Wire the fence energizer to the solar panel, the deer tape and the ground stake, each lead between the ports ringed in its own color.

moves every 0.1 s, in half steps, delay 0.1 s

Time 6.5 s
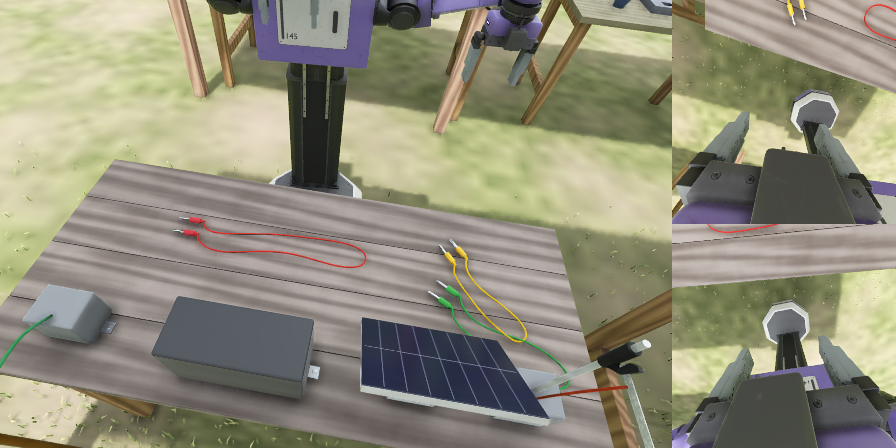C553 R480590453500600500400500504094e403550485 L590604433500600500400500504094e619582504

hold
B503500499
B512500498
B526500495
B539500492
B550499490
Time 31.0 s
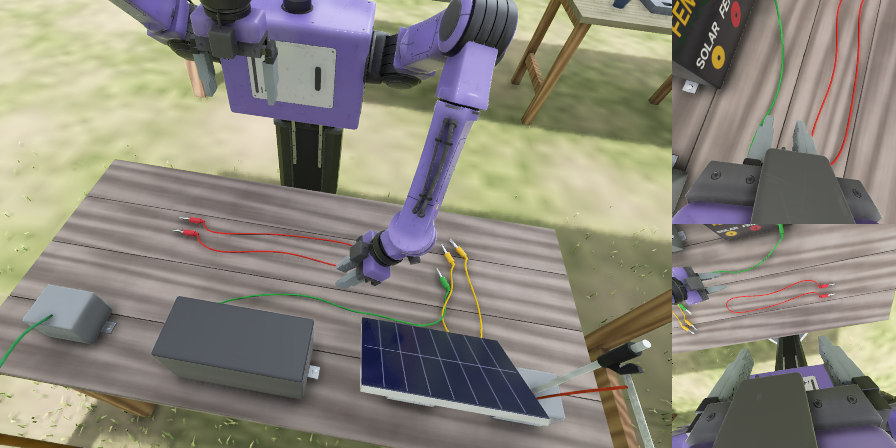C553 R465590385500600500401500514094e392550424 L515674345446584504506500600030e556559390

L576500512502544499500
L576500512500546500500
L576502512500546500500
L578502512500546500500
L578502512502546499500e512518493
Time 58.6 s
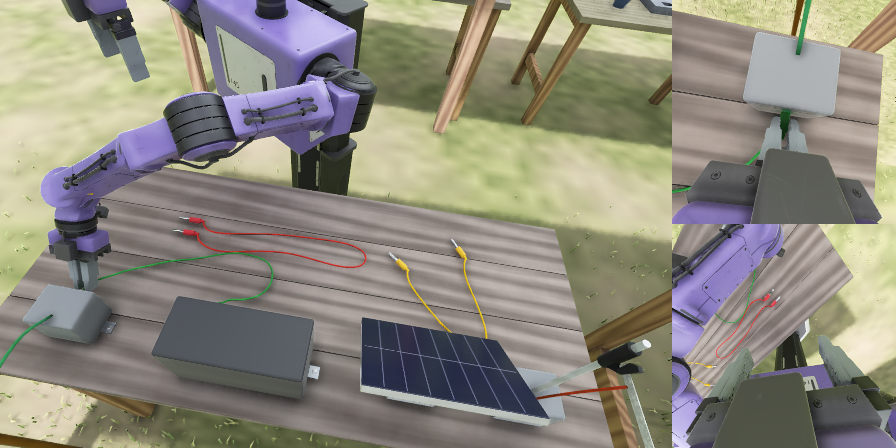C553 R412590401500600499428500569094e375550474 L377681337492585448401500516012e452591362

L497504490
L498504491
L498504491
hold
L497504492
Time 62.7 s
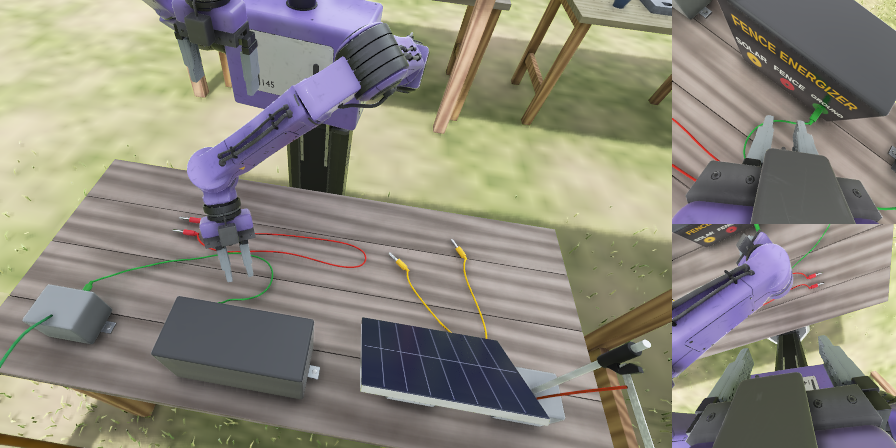C553 R459590393500600500403500526094e391550440 L464665339519583448406500466030e520571384

L496500501 B489499536
B493500523
R496500498
L496502498
hold
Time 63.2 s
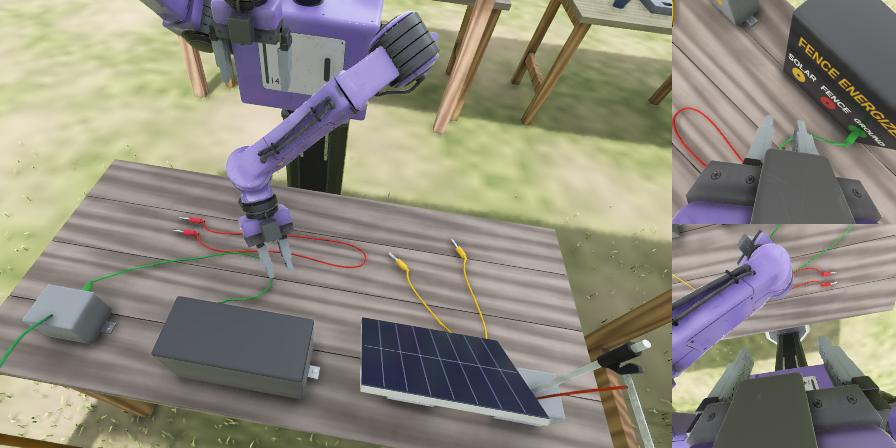C553 R470590395500600500401500515094e397550434 L480665342525583450410500456030e531571393

hold
hold
hold
L506500501500506500500
L510502500500512500500
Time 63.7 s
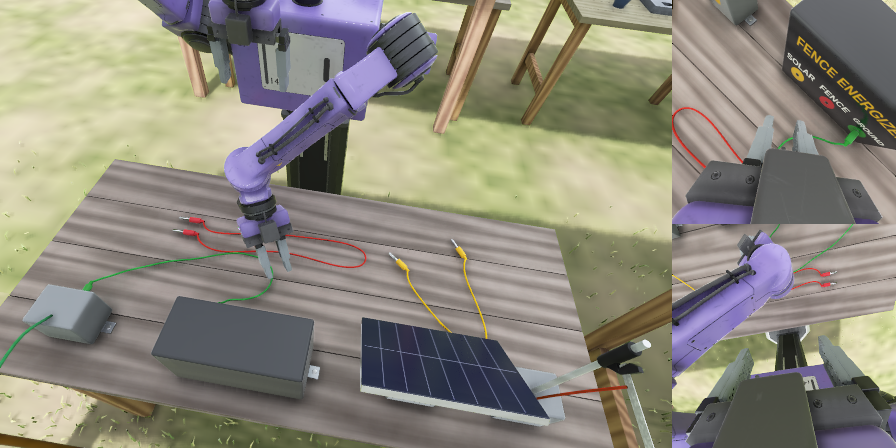C553 R469590395500600500401500515094e397550434 L480665342525583450410500456030e531571393

L520502499500522500500
L527504502500530500500
L535502503500536500500
L538504506500542500500
L539504505500544500500
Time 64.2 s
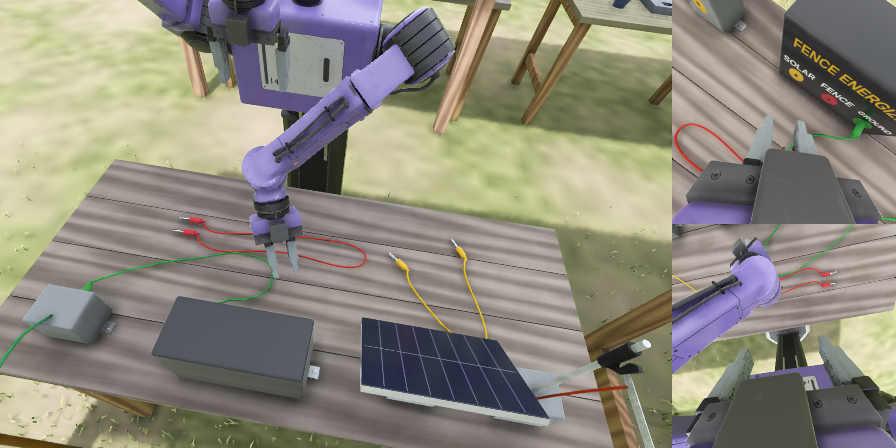C553 R469590395500600500401500515094e397550434 L484666342516583447404500472030e538568393

L539506505500546500500
L541506506502546499500
L541506506501546502500
L541506506501546502500
L541506506500546500500
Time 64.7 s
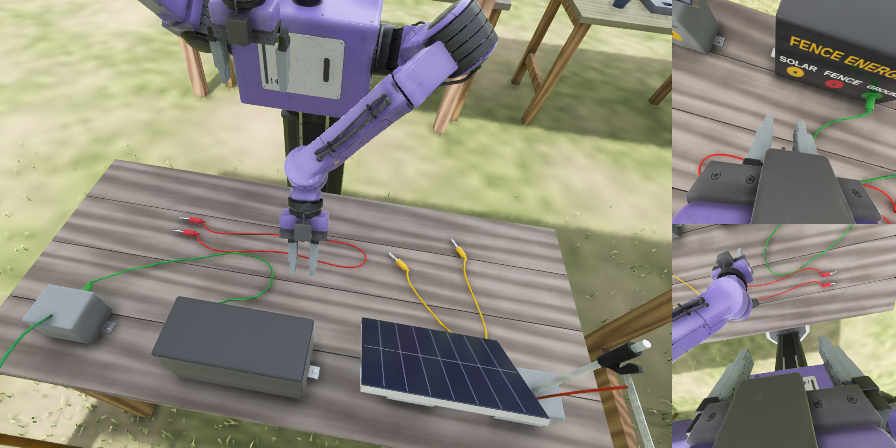C553 R469590395500600500401500515094e397550434 L493667343496583445400500507030e554565394

L541504506502546499500
L539504507500544500500
L539504507500544500500
L540506509500546500500
L542504508500546500500
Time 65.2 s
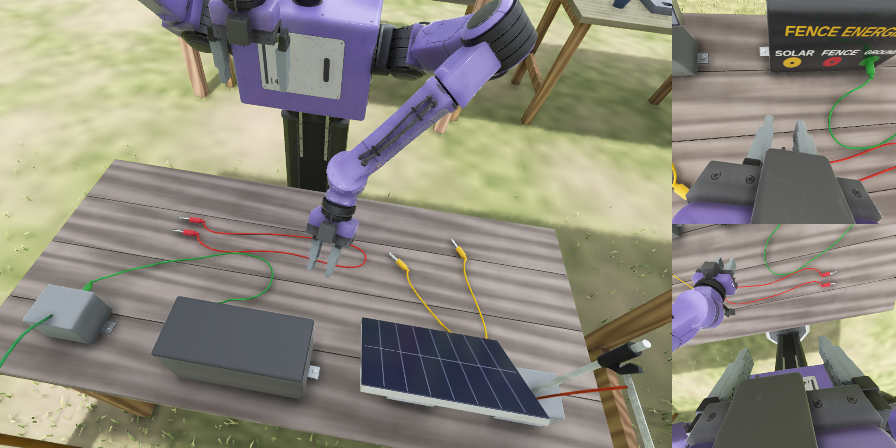C553 R469590395500600500401500515094e397550434 L502668345477583449409500541030e570565398

L542506510502546499500
L542506510502546499500
L542506510502546499500
L540504509500544500500
L542504508500544500500
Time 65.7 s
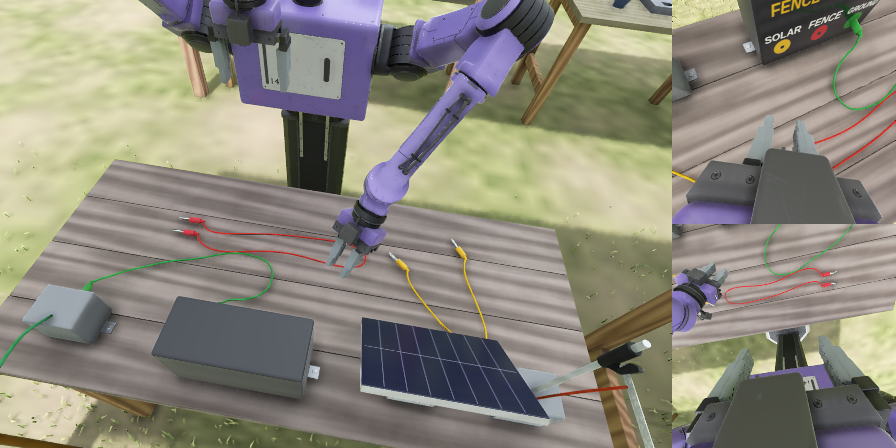C553 R469590395500600500401500515094e397550434 L512670347460584463432500574030e570557404

L542504508500546500500
L544504511500546500500e460488498
L544506514500546500500e481500495
L544506514502546499500e491506492
L543506512502546499500e501512489
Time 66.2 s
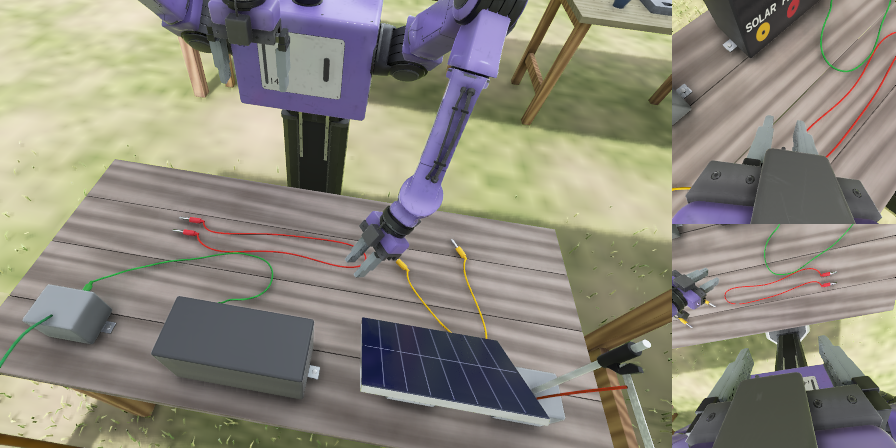C553 R469590395500600500401500515094e397550434 L521670349450583477458501591030e562553404

L544504511502546499500e506514488
L546506512500546500500e509518485
L546506512500546500500
L546506512500546500500
L547506511500546500500
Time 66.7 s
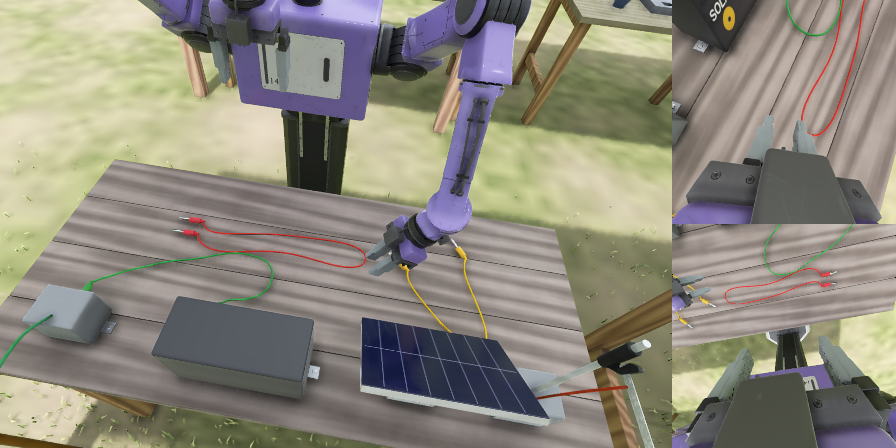C553 R469590395500600500401500515094e397550434 L531672352445584496493500600030e564557402

L547506511500546500500
L547506511502546499500
L548504513502546499500
L548504513500546500500e503522485
L548504513500544500500
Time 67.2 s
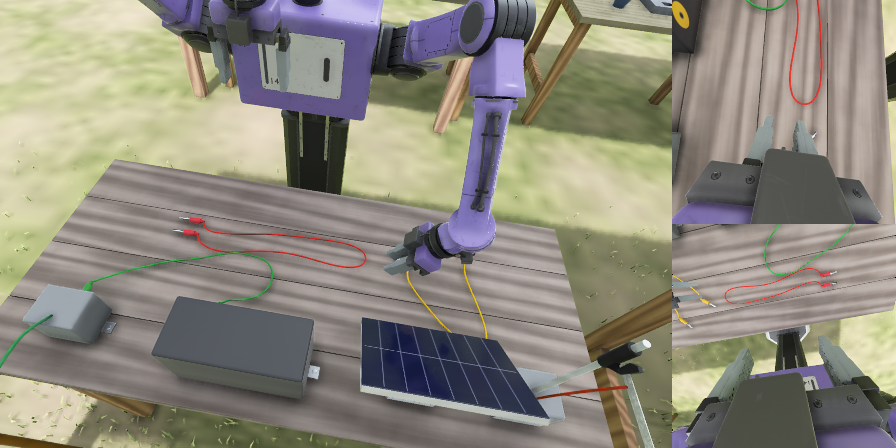C553 R469590395500600500401500515094e397550434 L542673355448584516529500596030e567562399

L547506511500544500500
L549506510500544500500
L547506511500544500500
L537508511500540500500
L526512513500532500500
